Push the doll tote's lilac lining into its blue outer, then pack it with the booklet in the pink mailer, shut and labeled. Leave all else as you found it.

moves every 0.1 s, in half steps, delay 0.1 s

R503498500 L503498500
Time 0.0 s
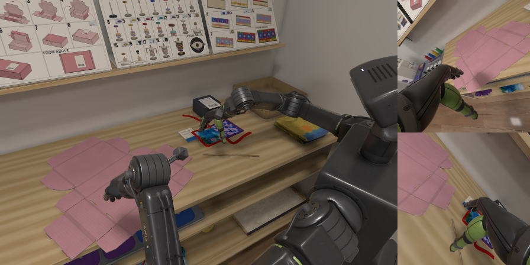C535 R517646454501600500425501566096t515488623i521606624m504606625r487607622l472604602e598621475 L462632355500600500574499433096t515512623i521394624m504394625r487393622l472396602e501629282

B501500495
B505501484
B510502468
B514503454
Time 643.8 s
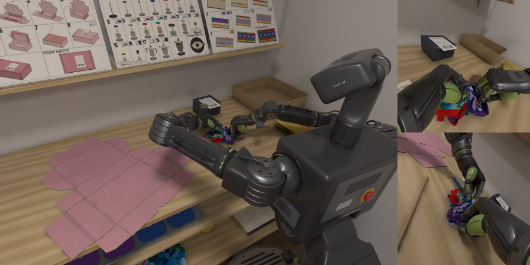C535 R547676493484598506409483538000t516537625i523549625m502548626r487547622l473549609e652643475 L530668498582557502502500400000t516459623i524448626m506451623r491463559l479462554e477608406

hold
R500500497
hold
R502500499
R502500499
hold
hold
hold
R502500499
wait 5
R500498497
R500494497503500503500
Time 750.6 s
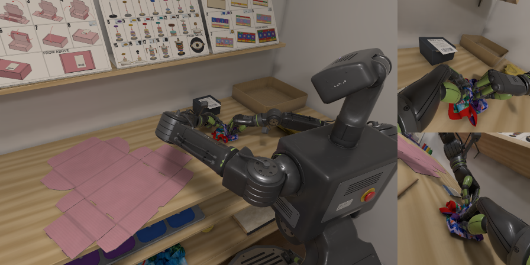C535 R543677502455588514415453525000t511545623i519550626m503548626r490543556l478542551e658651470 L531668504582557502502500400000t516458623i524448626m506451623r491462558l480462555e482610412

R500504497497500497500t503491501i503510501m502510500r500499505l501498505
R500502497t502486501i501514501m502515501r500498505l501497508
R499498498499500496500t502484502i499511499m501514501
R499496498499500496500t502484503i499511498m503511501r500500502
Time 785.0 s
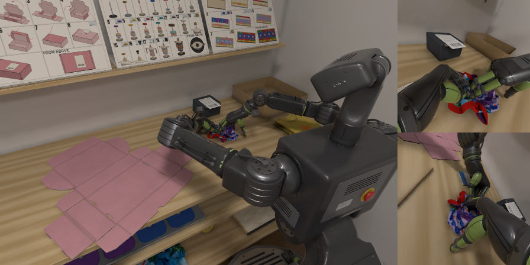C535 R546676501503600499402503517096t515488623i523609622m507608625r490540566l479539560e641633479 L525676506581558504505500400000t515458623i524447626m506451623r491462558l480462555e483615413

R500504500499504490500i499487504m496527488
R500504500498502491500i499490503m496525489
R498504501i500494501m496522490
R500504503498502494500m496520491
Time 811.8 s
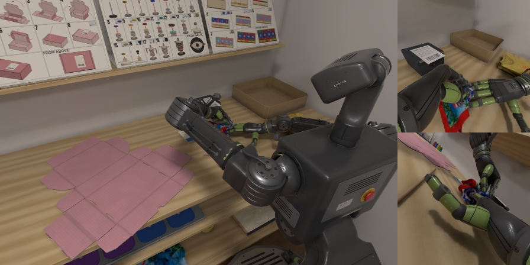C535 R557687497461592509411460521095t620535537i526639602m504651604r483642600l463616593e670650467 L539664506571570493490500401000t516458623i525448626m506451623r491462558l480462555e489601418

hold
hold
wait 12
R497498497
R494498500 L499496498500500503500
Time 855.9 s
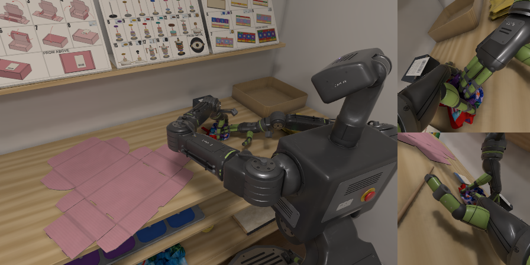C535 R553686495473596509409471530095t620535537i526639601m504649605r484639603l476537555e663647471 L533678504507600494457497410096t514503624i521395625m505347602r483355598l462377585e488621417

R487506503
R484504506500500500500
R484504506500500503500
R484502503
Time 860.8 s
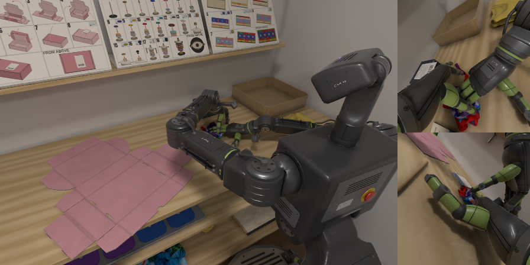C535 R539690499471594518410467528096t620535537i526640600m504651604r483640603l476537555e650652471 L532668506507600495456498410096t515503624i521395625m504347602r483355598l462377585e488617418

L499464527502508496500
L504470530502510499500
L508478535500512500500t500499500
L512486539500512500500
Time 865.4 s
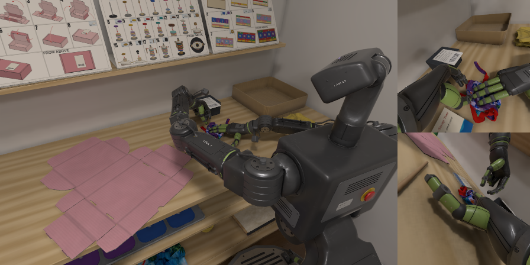C535 R539690499471594518410467528096t620535537i526640600m504651604r483640603l476537555e650652471 L513665512544589490477500403030t515476625i524431625m506431625r490460566l478461560e490624418

L488516489497492490500
L490516488497492490500
L491512489498492491500
L494506492499494493500
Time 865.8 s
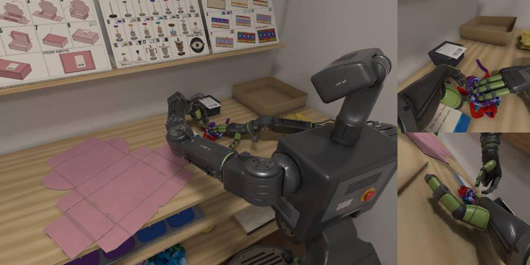C535 R539690499471594518410467528096t620535537i526640600m504651604r483640603l476537555e650652471 L511669510551586491482500402030t515476625i524431625m506431625r490460566l478461560e488626416

L496502495
L499500498
hold
hold
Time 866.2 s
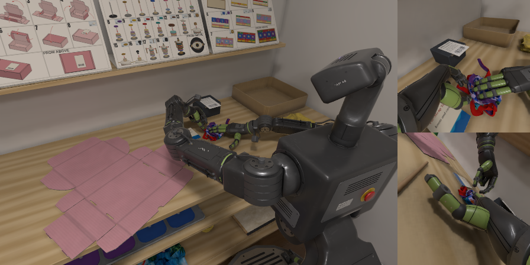C535 R539690499471594518410467528096t620535537i526640600m504651604r483640603l476537555e650652471 L510670509554584492485500401030t515476625i524431625m506431625r490460566l478461560e487628415

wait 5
L505500496
L508502494
L509508492
L509512492
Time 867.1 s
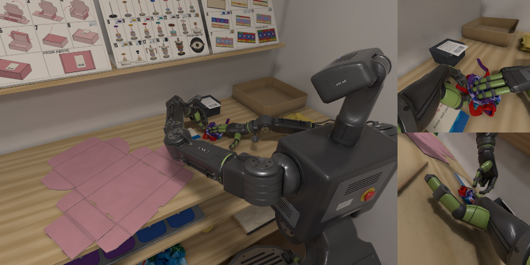C535 R539690499471594518410467528096t620535537i526640600m504651604r483640603l476537555e650652471 L511670509554584491485500401030t515476625i524431625m506431625r490460566l478461560e487628414

L508514494
L506514495
L503512497
L502506499
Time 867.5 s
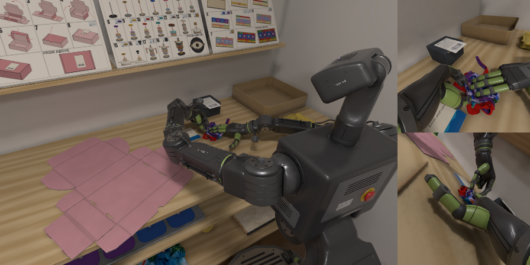C535 R539690499471594518410467528096t620535537i526640600m504651604r483640603l476537555e650652471 L512674508554584491485500401030t515476625i524431625m506431625r490460566l478461560e486630413

L502502499
hold
hold
hold
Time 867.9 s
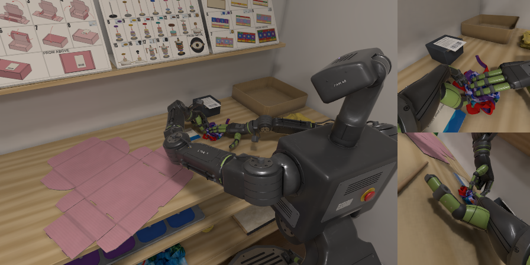C535 R539690499471594518410467528096t620535537i526640600m504651604r483640603l476537555e650652471 L512675508554584492485500401030t515476625i524431625m506431625r490460566l478461560e486631413

Lt500493500i500504500m500504500
hold
Lt500494500i500504500m500504500
Lt500495500i500504500m500504500
Lt500495499i500504500m500504500
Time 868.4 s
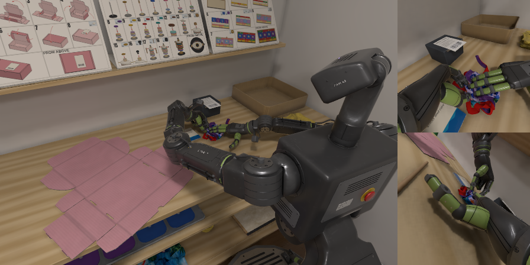C535 R539690499471594518410467528096t620535537i526640600m504651604r483640603l476537555e650652471 L512675508554584492485500401018t515469625i524436625m506436625r490460566l478461560e486631413

Lt500495499i500505500m500504500
Lt500495500i500505500m500504500
Li500505500m500504500
Lt500496500i500505500m500505500
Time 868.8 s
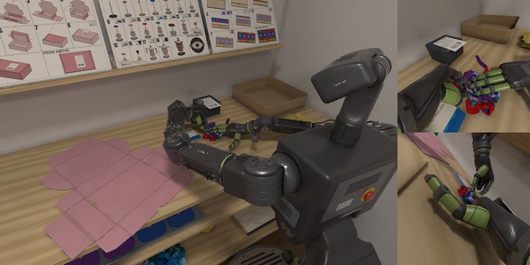C535 R539690499471594518410467528096t620535537i526640600m504651605r483640603l476537555e650652471 L512675508554584492485500401007t515464625i524442625m506441625r490460566l478461560e486631413

Lt500495500i500505500m500505500
Lt500494500i500500499m500505500
Lt500494500i500499499m500505500
Lt500493499m500505500
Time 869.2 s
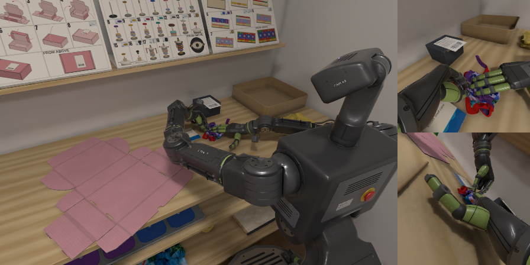C535 R539690499471594518410467528096t620535537i526640600m504651605r483640603l476537555e650652471 L512675508554584492485500401000t515460625i524443625m506446625r490460566l478461560e486631413

Lt500494499m500505500
Li500499500m500505499
R502502499500500497500 Lt501492497i499503499m500504497r500500499l501500499
Lt501491497i499504499r500500498
Lt500493497l500500498
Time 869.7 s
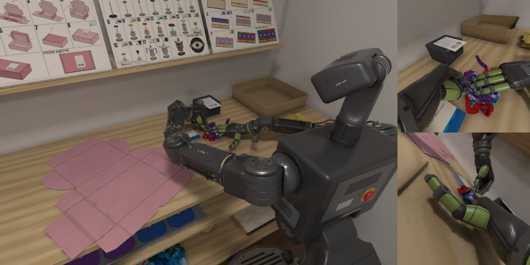C535 R539690499471594518410467528096t620535537i526640600m504651605r483640603l476537555e650652471 L512675508554584492485500401000t516455625i524443625m507450625r490460565l479461559e486631413

Lt499493497m499504498r500499498
Lt499492497i499504499m499505498l500499498
Lt499491497r500499498
Lt500490496i499505498m500506497
Lt500489496
Lt500488495i499506498m499507496l500500499
Lt500487495r500500499
Lt500486494i498507498m499508496
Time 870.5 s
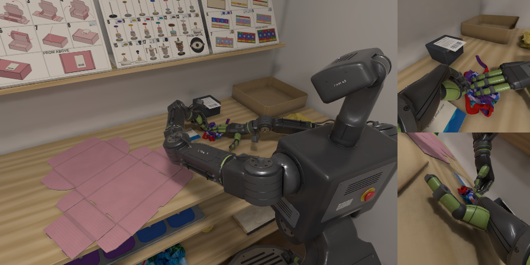C535 R539690499471594518410467527096t620535537i526640600m504651605r483640603l476537555e650652471 L512675508554584492485500401000t517453624i524444625m506450625r490459562l478460556e486631413

Lt500490496i499505498m500506497
Lt499497498i499503499m500502499
Lr500500501l501500501
hold
Lt499495499
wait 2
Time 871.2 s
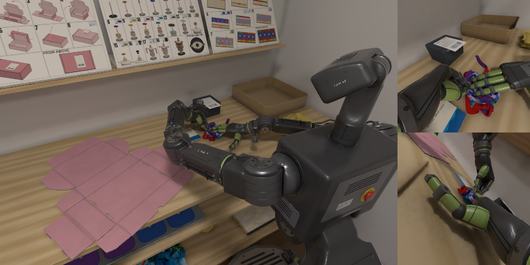C535 R539690499471594518410467527096t620535537i526640600m504651605r483640603l476537555e650652471 L512675508554584492485500401000t517453624i523443625m506451625r490459562l479460556e486631413

L502496499t499495498
L500492497
L500488497
L499486498t499494498m500503499e497486503
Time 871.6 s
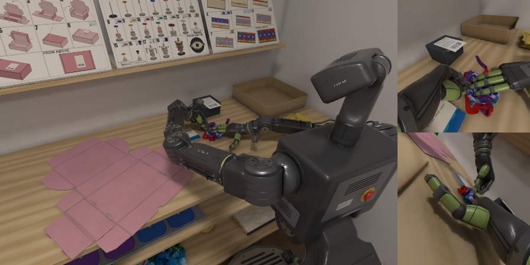C535 R539690499471594518410467527096t620535537i526640600m504651605r483640603l476537555e650652471 L512674508554584491485500401000t517453624i523443625m506451625r490459562l479460556e486631413

L498484501
L497484500t499492497i499504498m500504498
L500488497t499491496i499505498
L499490498t499490496m500505497r500500499
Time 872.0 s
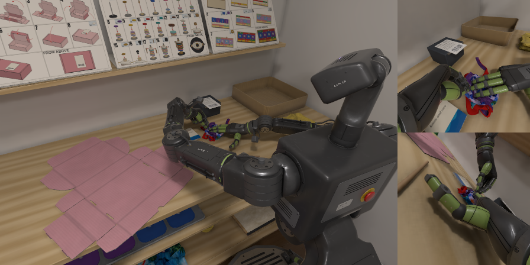C535 R539690499471594518410467528096t620535537i526640600m504651605r483640603l476537555e650652471 L512671508554584491485500401000t517453624i523443625m506451625r490459562l479460556e486628413

Lt499489495i499506498l500500499
Lm499505497
Lt499497498i500503499m499502499r500500497l500500498
Lt499501499i500501500m499500500l500500498
Lm500499500
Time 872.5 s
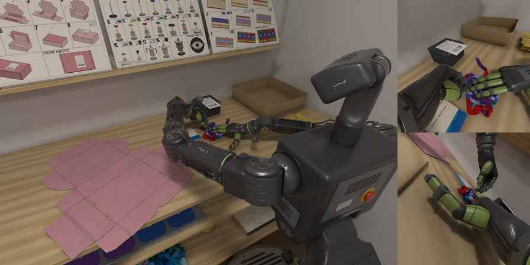C535 R539690499471594518410467528096t620535537i526640600m504651605r483640603l476537555e650652471 L512671508554584492485500401000t517453623i524443625m506451624r490459560l479460555e485628413

R503498497 L503496497501504502500t499504500i500498500m500495501r500500501l500500501
R503494497497500497500 L503494497502510506500t499512501i500494500m500488501r500501503
R505488496496500498500 L502492496503516510500t498517501i500492500m500484501r500501506l501502503
R506482495 L502490496505522512500t499515501l501502503
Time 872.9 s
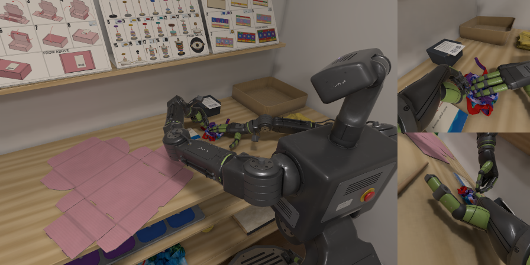C535 R539689499472594517410468528096t620535537i526640600m504651605r483640603l476537555e650652471 L512670508551586490480500402005t516461624i524439625m506443625r491460561l479460555e486627414

R509480492497500500500 L503488495504526515500t499508500m501494500r499499503
R514482491496500498500 L503488495506528516500r499499501l500500502
R521486490e518484506 L503490495507530518500r500500501
R525492489497500497500 L503490495506528516500
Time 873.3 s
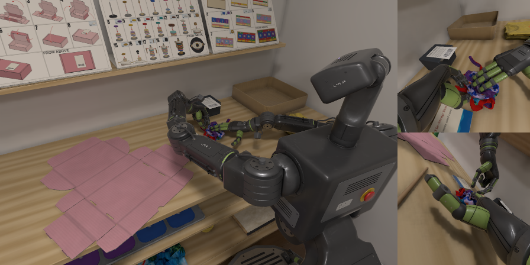C535 R542686498472595515409469529095t620535537i526640601m504650606r483639603l476537555e652650472 L511669507538591485461501408022t515472624i524435625m506434625r490460565l479462558e490625418

R524498488497500497500 L505492493507528515500l500499501
R519502489499500496500 L506494492510528515500
R514508491499500496500 L508496491512528514500
R508512494499500496500 L508498491512528514500
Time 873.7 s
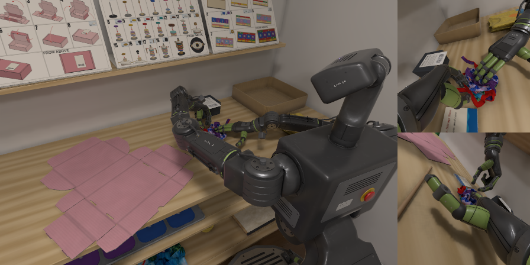C535 R546686496475596514409472529095t620535537i526640601m504650606r483639603l476537555e656648472 L512668506524596484442501419022t515472624i524435625m507434625r490460566l479461559e493622421

R503514495499500496500 L508498491512528514500
R502512496499500496500 L507498489512528511500
L507498489512528511500
L507500489510526512500
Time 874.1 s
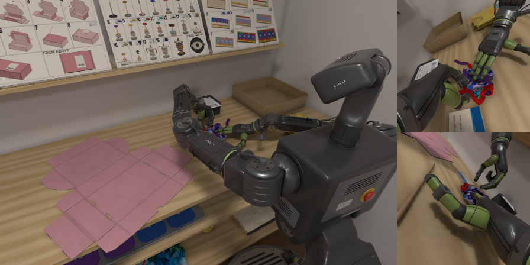C535 R547689495477596513408474530095t620535537i526640601m504651605r483640603l476537555e656649472 L513668504512599489425501433022t515472624i524435625m507434625r490460566l479461560e494622422

R502502499 L505498493508518509500
L503498495504512505500
L502498496501506502500
R500500497499500498500
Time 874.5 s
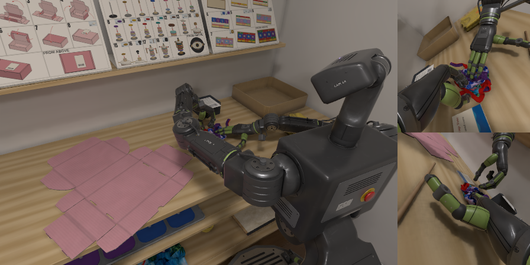C535 R547689495477596513408474529096t620535537i526640601m504651604r483640603l476537555e656649472 L513668504505600493417500444022t515472624i524435625m507434625r490460566l479461560e494622422

hold
hold
L506498498
L510498497500502500500
L517500496500506500500
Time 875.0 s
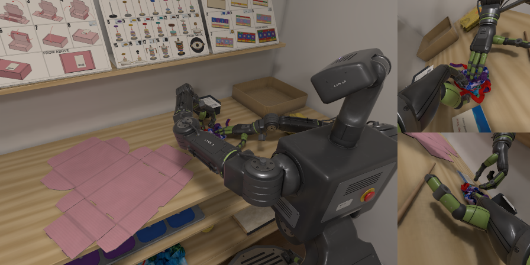C535 R547689495477596513408474530096t620535537i526640601m504651604r483640602l476537555e656649472 L514668504505600493417500444022t515472624i524435625m507434625r490460566l479461560e494622422

L522502495500506500500e504498502
L519506495500506500500
L512508495
L507514496
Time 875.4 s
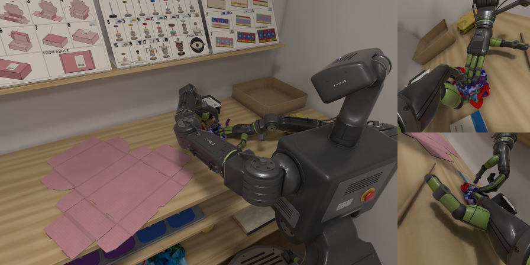C535 R547689495477596513408474530096t620535537i526640601m504651604r483640602l476537555e656649472 L518670503505600492415500448022t515472624i524435625m507434625r490460566l479461560e494622422

L503516497
L500516497
L500514497
L500510497
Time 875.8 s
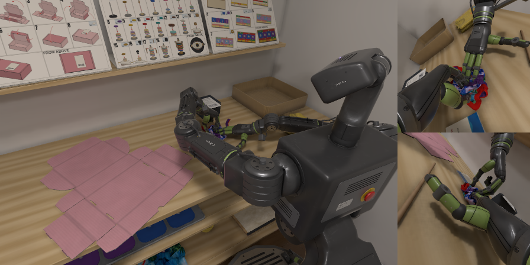C535 R547689495477596513408474530096t620535537i526640601m504651604r483640602l476537555e656649472 L519673503505600492415500448022t515472624i524435625m507434625r490460566l479461560e495624422

L500506497t500495499i500502499m500503499r500500499l500500499
Lt501490498i499504499m500505498r500500497l500500497
Lt501488497i499504499m499506498l501500497
Lt501492498r500500497
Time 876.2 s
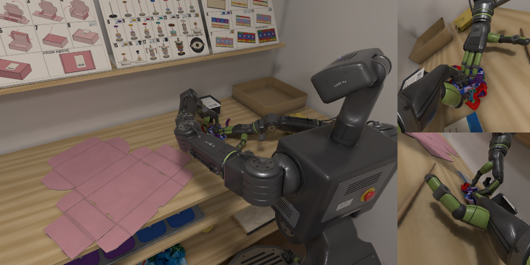C535 R547689495477596513408474530096t620535537i526640601m504651604r483640602l476537555e656649472 L518674503505600492415500448012t516465623i523438624m506438624r490460564l479461558e495625422

Lt500499500i500501500m500501500r500500497l501499498
Lt499503501m500499501r500500497l500500498
Lt499505502i501499501r500500497l500500498
Lt500494498i500504499m500504499r500499498l500499498
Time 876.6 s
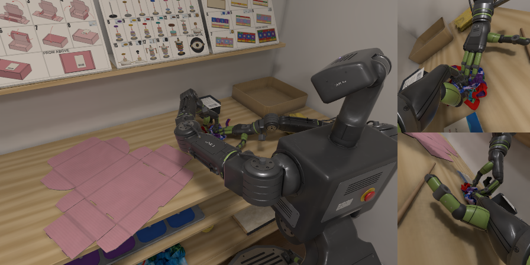C535 R547689495477596513408474530096t620535537i526640601m504651604r483640602l476537555e656649472 L519675503505600492415500448008t516463622i523440624m506440624r491460561l479460555e495625422

Lt503478491i498512496m500511495
Lt505465481i497519492m499518491r499499499l500499499
Lr499499498l500499498
Li497517493m500514493
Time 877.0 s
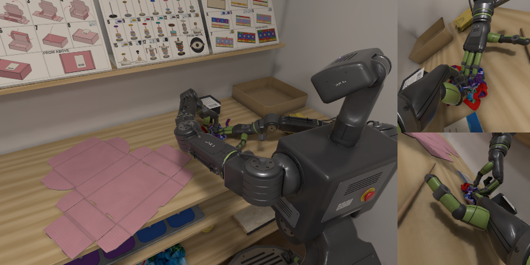C535 R547689495477596513408474530096t620535537i526640601m504651604r483640602l476537555e656649472 L519675503505600492415500448000t516456620i523443624m503448621r490459558l479459553e495625422

Lt504471483i497518493r500499498
Lt505471483i497520492m503511495r500499499l500500499
Lt505470482r500499499
Lt505470482i496521491m503511495r500499499
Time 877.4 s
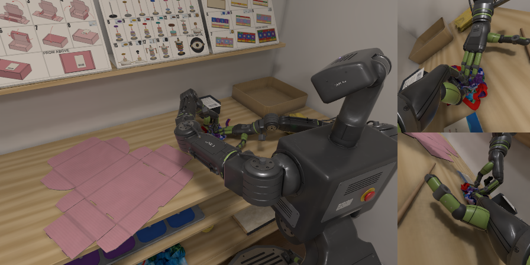C535 R547689495477596513408474530096t620535537i526640601m504651604r483640602l476537555e656649472 L519675503505600492415500448000t516455620i523442625m502450621r490458557l478458551e495625422

Lm503512494r500499499
Li498522490
Lt504469481i498524489m501514492
hold
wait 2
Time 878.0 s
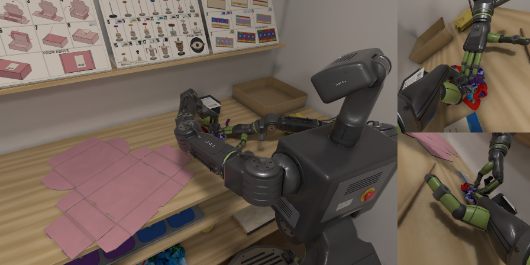C535 R547689495477596513408474530096t620535537i526640601m504651604r483640602l476537555e656649472 L518674503505600492415500448000t517455621i522441626m504449622r490457556l478458551e495625422

hold
L500496500
L500492500500498500500
L503488500500496500500
L503484500499496498500
L501480502499494498500
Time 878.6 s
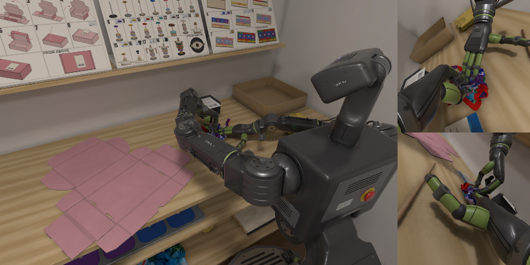C535 R547689495477596513408474530096t620535537i526640601m504651604r483640602l476537555e656649472 L519673503505600492416500446000t517455621i522441626m504449622r490457556l478458551e495624422

L503480503499492498500
L503480503499494498500
L501482502499494498500
L501486502
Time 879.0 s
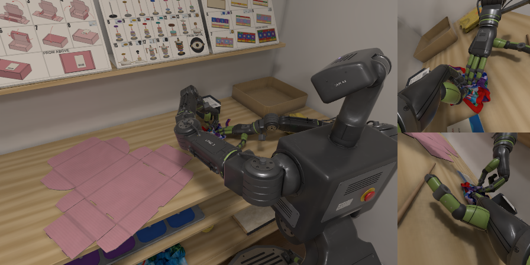C535 R547689495477596513408474530096t620535537i526640601m504651604r483640602l476537555e656649472 L519670504506599491418500443000t517455621i522441626m504449622r490457556l478458551e495623423

L500490500500498500500
L502492499
hold
hold
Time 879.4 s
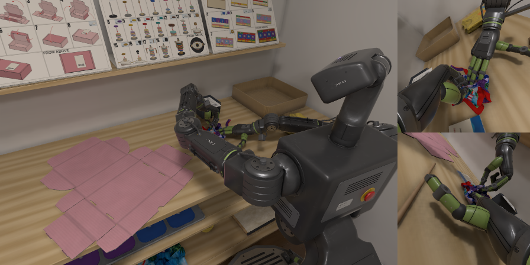C535 R547689495477596513408474529096t620535537i526640601m504652604r483640602l476537555e656649472 L519668504507599491419500441000t517455621i522441626m504449622r490457556l478458551e495622423

hold
L502494499499496498500
L504490502497494497500
L507484505495490497500
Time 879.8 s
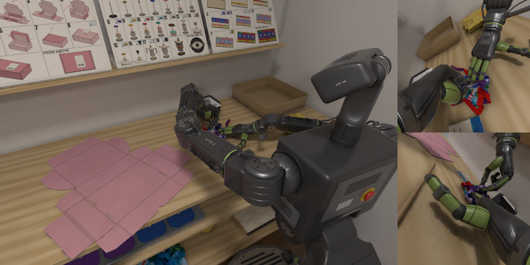C535 R547689495477596513408474529096t620535537i526640601m504652604r483640602l476537555e656649472 L520668505508599490420500439000t517455621i522441626m504449622r490457556l478458551e495622423

L509482508492486494500
L515482508492484494500
L516484507492484494500
L520488502495486494500
